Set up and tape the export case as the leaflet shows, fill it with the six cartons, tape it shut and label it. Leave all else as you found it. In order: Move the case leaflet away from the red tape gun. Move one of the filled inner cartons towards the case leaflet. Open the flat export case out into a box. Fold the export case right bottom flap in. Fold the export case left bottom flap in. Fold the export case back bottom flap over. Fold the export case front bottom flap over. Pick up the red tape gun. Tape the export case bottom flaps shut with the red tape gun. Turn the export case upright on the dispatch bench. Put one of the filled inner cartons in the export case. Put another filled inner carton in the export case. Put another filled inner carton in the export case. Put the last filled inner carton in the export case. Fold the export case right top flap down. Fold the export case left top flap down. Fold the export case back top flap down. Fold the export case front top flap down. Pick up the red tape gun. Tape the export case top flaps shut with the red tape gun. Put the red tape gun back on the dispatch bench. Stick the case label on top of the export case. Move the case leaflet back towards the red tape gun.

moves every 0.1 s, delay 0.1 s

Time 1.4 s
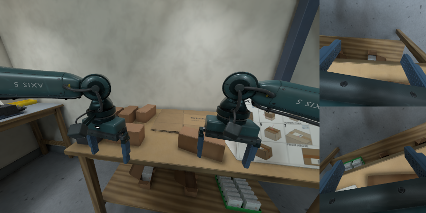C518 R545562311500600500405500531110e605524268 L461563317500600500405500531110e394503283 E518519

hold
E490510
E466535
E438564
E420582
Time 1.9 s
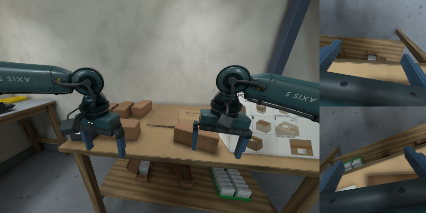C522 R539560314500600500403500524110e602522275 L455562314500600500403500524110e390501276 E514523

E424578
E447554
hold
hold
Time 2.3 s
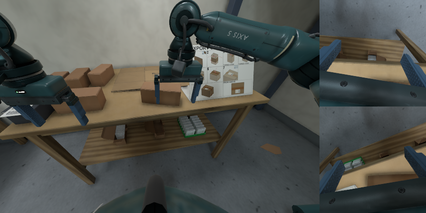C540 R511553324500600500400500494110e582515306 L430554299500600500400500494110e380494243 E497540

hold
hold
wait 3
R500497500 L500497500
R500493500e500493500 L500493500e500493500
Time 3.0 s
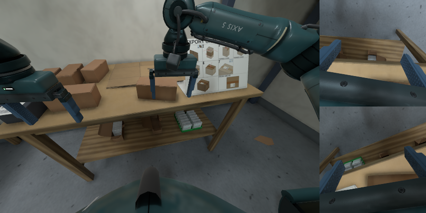C541 R510553324500600500400500493110e582515307 L430554298500600499400500493110e380494242 E496541

R500488500e500487500 L500488500e500487500
R500483500e500482500 L500483500e500482500
R500479500e500480500 L500479500e500480500
R500474500e499477500 L500474500e500477499
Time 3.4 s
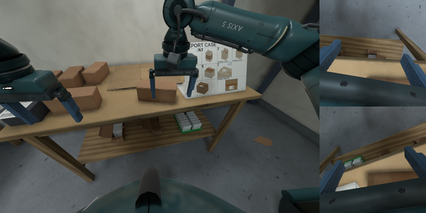C541 R510552324500600500400500493110e581516307 L430554298500600499400500493110e380495242 E496541

R500474500e499476500 L500474500e501477499
R500477500e500478500 L500477500e500479500
R500479500e500479500 L500479500e500479500
R500480500e500480500 L500480500e500479500
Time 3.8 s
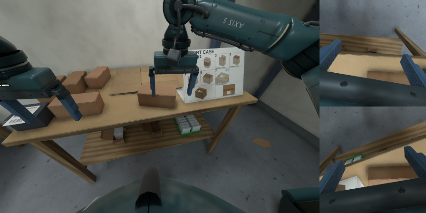C541 R510551324500600500400500493110e581515307 L430552298500600500400500493110e381495242 E496541

R500479500e500479500 L500479500e500479500
R500479500e500478500 L500479500e500479500
R500479500e500479500 L500479500e500479500
R500480500e500479500 L500479500e500479500
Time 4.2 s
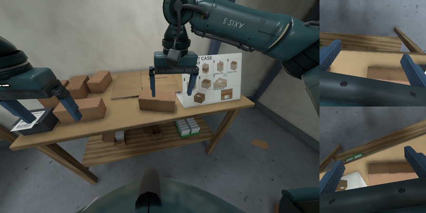C541 R510551324500600500400500493110e581515307 L430552298500600500400500493110e381494242 E496541

R500480500e500480500 L500480500e500479500
R500479500e500479500 L500479500e500479500
R500480500e500480500 L500480500e500479500
R500479500e500479500 L500479500e500479500
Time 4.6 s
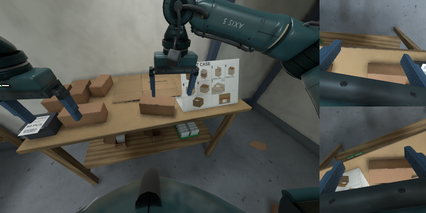C541 R510551324500600500400500493110e581515307 L430552298500600500400500493110e381494242 E496541

R500479500e500479500 L500479500e500479500
R500480500e500479500 L500480500e500480500
R500480500e500480500 L500480500e500480500
R500481500e500481500 L500481500e500480500
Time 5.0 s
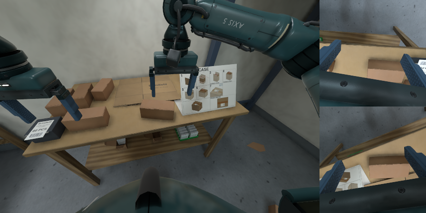C541 R510551324500600500400500493110e581515307 L430552298500600500400500493110e381494242 E496541

R500480500e500480500 L500480500e500480500
R500480500e500480500 L500480500e500480500
R500479500e500479500 L500480500e500480500
R500481500e500480500 L500481500e500480500
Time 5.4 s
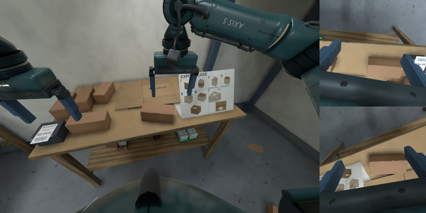C541 R510551324500600500400500493110e581515307 L430552298500600500400500493110e381494242 E496541

R500482500e500481500 L500482500e499480501
R500486500e501482501 L500485500e499481502
R500490500e501488501 L500490500e499487501
Re501494500 Le500494500
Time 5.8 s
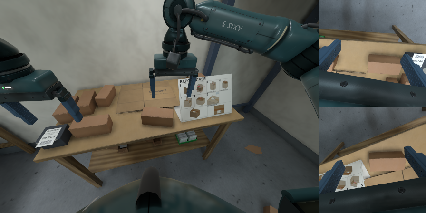C541 R510553324500600500400500493110e581516307 L430554298500600500400500493110e380495242 E496541

hold
hold
hold
hold
B504499501
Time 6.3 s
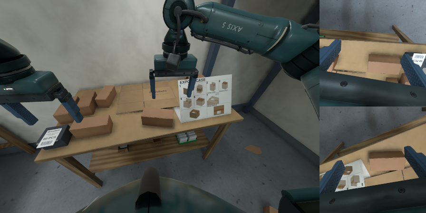C541 R510553324500600500400500493110e582515307 L430554298500600500400500493110e380494242 E496541

B514496504
R500500501 B526493509
B538489513
B548487515
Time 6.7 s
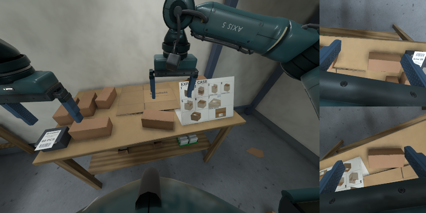C541 R510553324500600500400500493110e582515305 L430554298500600500400500493110e380494241 E496541

B555485517
B561484519
B564482521
B565482521
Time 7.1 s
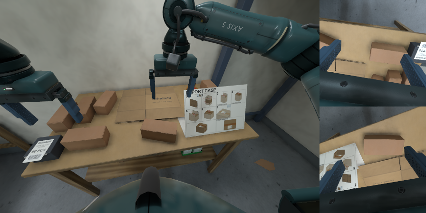C541 R510553324500600500400500493110e581515303 L430554298500600500400500493110e380494240 E496541

B563483520
B560484519
B552486517
B544488514
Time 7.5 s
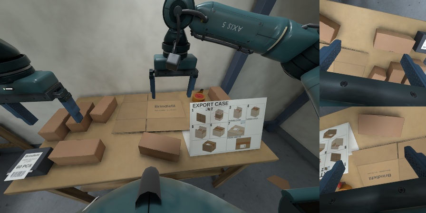C541 R510553324500600500400500493110e581515303 L430554298500600499400500493110e380494240 E496541

B534491511
B524494508
B512497504
hold
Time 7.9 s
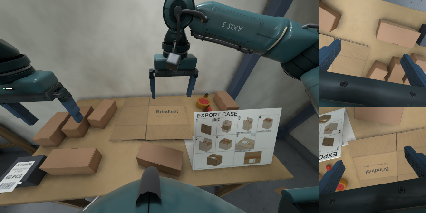C541 R510553324500600500400500493110e581515305 L430554298500600499400500493110e380494241 E496541

hold
hold
hold
hold
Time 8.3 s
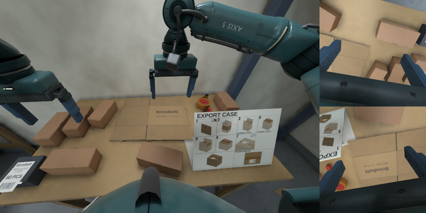C541 R510553324500600500400500493110e581515307 L430554298500600500400500493110e380494242 E496541

hold
hold
R509504506498518498460
R518509513496537495460
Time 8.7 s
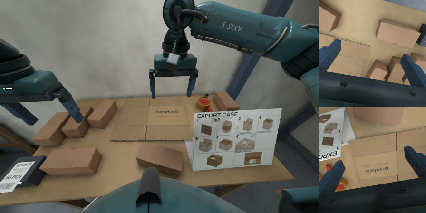C541 R511553325501600499400501502106e582515307 L430554298500600500400500493110e380494242 E496541

R523511516496546494460
R522511514497545493463
R523510513497545493500e506498497
R524510513497546492500e506498497
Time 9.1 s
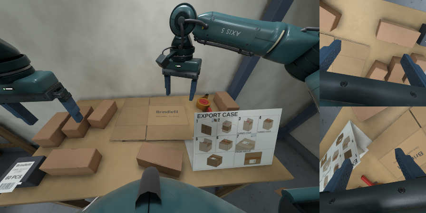C541 R520558331508599491423512563070e585515306 L430554298500600500400500493110e380494242 E496541

R524509513498545492500e506491494
R524510512499544491500e505489494
R525508512499545490500e505493495
R526508511499545490500e505498497
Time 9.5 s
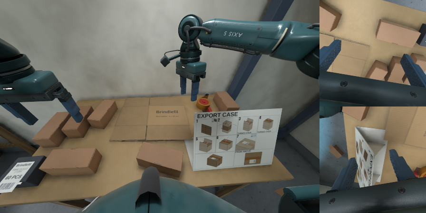C541 R529562336511598483471520594060e586513304 L430554298500600500400500493110e380494242 E496541

R527509511500545489500
R527508510500544488500
R527507508500544488500
R528507507500544487500
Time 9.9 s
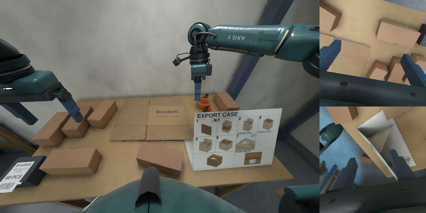C541 R540565340513596474537519591060e589512303 L430554298500600500400500493110e380494242 E496541

R529507507500544486500
R529507507501544486500e506498496
R529506506501543486500e506497496
R530505505501543485500e506498496
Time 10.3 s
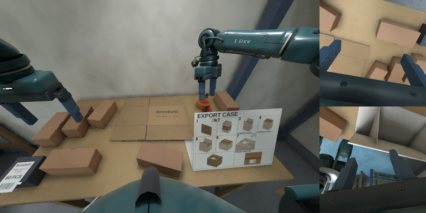C541 R553568343512593467587506549060e591513301 L430554298500600500400500493110e380494242 E496541

R530505504501543484500
R529505503501543483500
R530505502500543483500
R530504501500542483500
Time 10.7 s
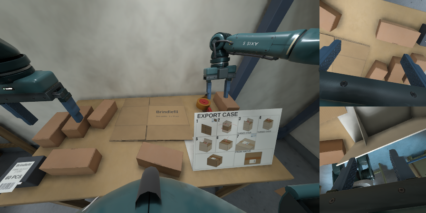C541 R567570345510591459596481480060e595513299 L430554298500600500400500493110e380494242 E496541

R531504501500543483500
R531503500501542482500
R531502499500542481500
R530502498500541481500
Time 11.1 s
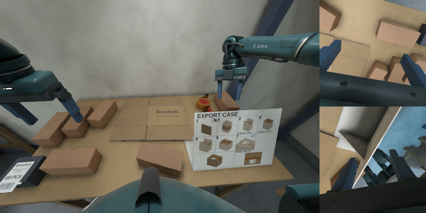C541 R578572345507589455565462435060e597514298 L430554298500600500400500493110e380494242 E496541

R531502498500541481500
R529502498500539482500
R518501499499525489500
hold
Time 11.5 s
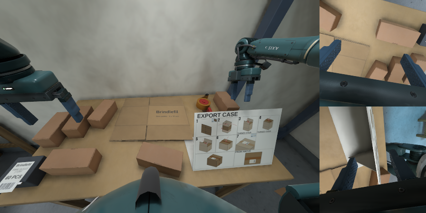C541 R591572344503588452506452413060e600514296 L430554298500600500400500493110e380494242 E496541

R500500500500501499500
hold
hold
R500515492500499500500
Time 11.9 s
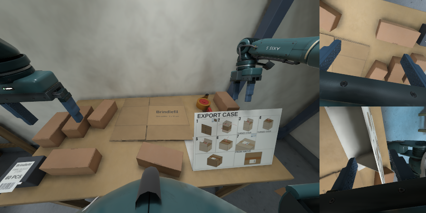C541 R591572344503588452505452413060e601514296 L430554298500600500400500493110e380494242 E496541

R500529484
R500533481e520514489
R500528484
R501524487
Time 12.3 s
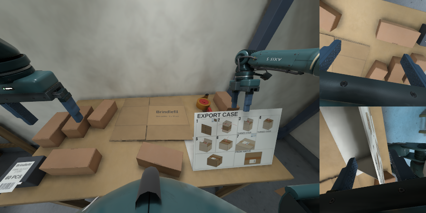C541 R591584337503587452506452413060e607519292 L430554298500600500400500493110e380494242 E496541

R501520489
R500512493
hold
hold
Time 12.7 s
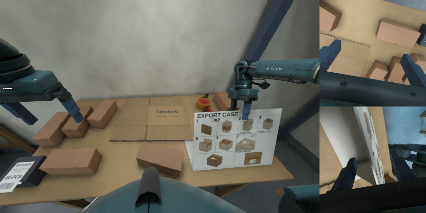C541 R591590334503588452506452413060e610521291 L430554298500600500400500493110e380494242 E496541

R500500501500500500460
R500500500500500500460
R500500500500500500460
R500500500500500500460
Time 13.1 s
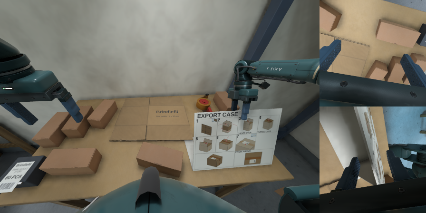C541 R591590334503588452506452413041e610521291 L430554298500600500400500493110e380494242 E496541

R500500500500500500460
hold
hold
hold
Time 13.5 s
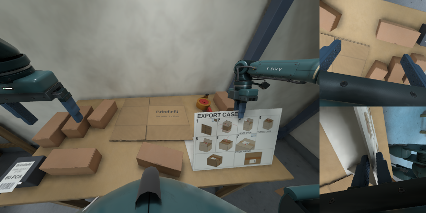C541 R591590334503588452506452413010e610521291 L430554298500600500400500493110e380494242 E496541

hold
hold
hold
hold
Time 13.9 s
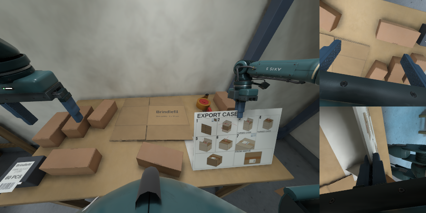C541 R591590334503587451506451413003e609521291 L430554298500600500400500493110e380494242 E496541

R500488501
R503476500502502500500
R515469495503514500500
R528470489504527500500
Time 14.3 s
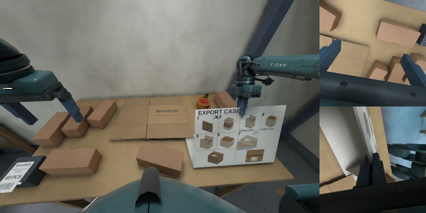C541 R592584334503588453503453412003e610519290 L430554298500600499400500493110e380494242 E496541

R536472487505533500500e530504464
R537474487505533499500
R537479489504534500500
R537485489503534500500
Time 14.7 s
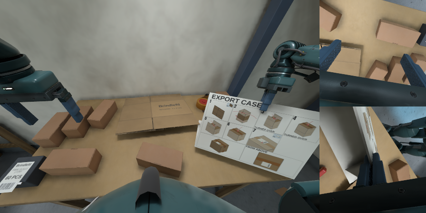C541 R607573329484591463460460418003e621520276 L430554298500600500400500493110e380494242 E496541

R538493488501533502500
R539501488500533502500
R538510488499533503500
R537517489498533504500
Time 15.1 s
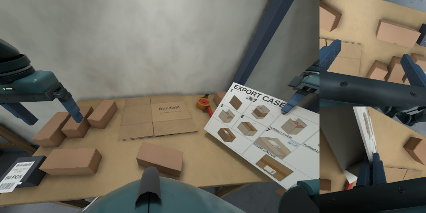C541 R623571324466592478426460446003e628525263 L430554298500600499400500493110e380494242 E496541

R538521489498533505500
R538523489498531505500
R528525492498523504500
R518527495498515502500
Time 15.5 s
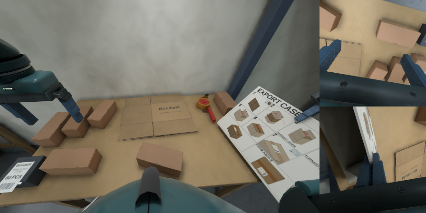C541 R639580320453588495413453485003e632532255 L430554298500600500400500493110e380494242 E496541

R507524498499506501500
R502519499500502500537
R500510500500500500500
hold
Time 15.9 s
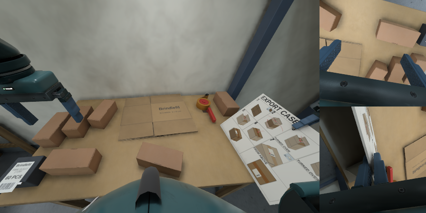C541 R642590319452588498413452494015e632535254 L430554298500600500400500493110e380494242 E496541

hold
hold
hold
hold
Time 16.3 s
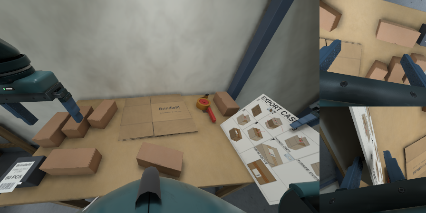C541 R642590319452588498413452494040e632535254 L430554298500600500400500493110e380494242 E496541

hold
R507487501
R515473501
R518466501
R517468501
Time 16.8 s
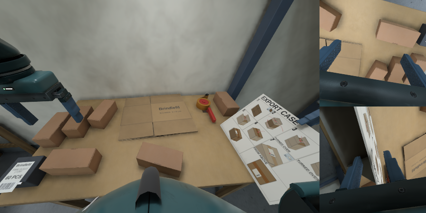C541 R646583319452588498413452494040e632534256 L430554298500600500400500493110e380494242 E496541

R511480501
hold
hold
hold
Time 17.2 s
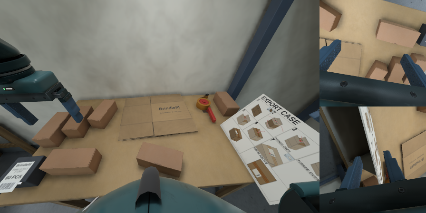C541 R650576320452588498413452494040e630530262 L430554298500600500400500493110e380494242 E496541

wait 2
R484489515505487498540
R469478530510474495540e494492512
R461472538512468493540
R460474537512467492540
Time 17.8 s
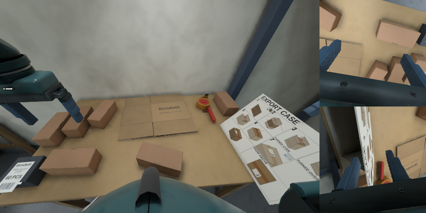C541 R644571326455589496414456475052e629528264 L430554298500600500400500493110e380494242 E496541

R459474536512467493540
R458475534512466493540
R456478531512466494500
R454481529512466494500
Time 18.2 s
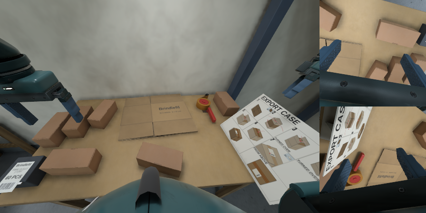C541 R624559342470595493438475425093e622520275 L430554298500600500400500493110e380494242 E496541

R452484526511466495500
R450487523510465495500
R447490521509464495500e482486517
R444492518509462495500
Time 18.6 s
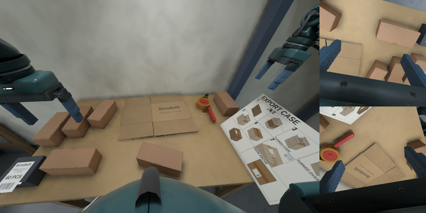C541 R606554352480598495476490404110e617517281 L430554298500600500400500493110e380494242 E496541

R444494514509462495500
R444498510508462496500
R443500505507462496500
R442503501507462496500
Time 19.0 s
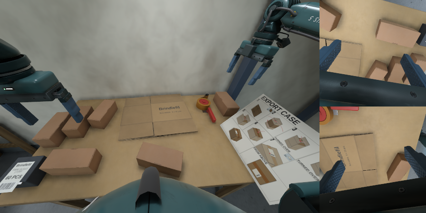C541 R583551358489599498531502405110e609512288 L430554298500600500400500493110e380494242 E496541

R442506497506461496500
R443509494505461497500
R444512490505461497500e484497511
R445515485504461497500e484497510
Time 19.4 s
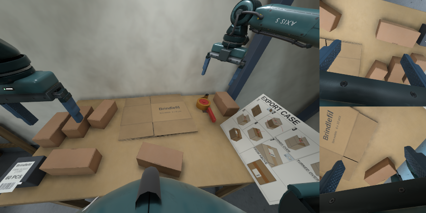C541 R558554357495600503578506437110e603511293 L430554298500600500400500493110e380494242 E496541

R447517481503461497500
R450521477503461497500
R453523474502462498500
R456525471501463498500
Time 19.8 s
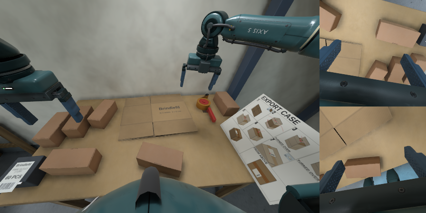C541 R536561349497600506599503490110e596511298 L430554298500600500400500493110e380494242 E496541

R459527468501463498500
R462530466500463498500
R466533463499463498500e484509511
R469535460499463498500e483509511
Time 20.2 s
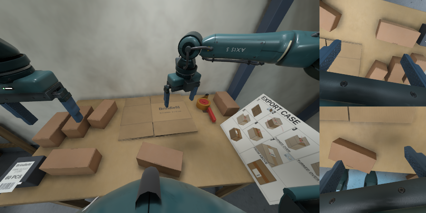C541 R517574334498600505587499549110e587515304 L430554298500600500400500493110e380494242 E496541

R473536458499464499500
R476537458498465499500
R477538457497465498500
R478535460498468498500
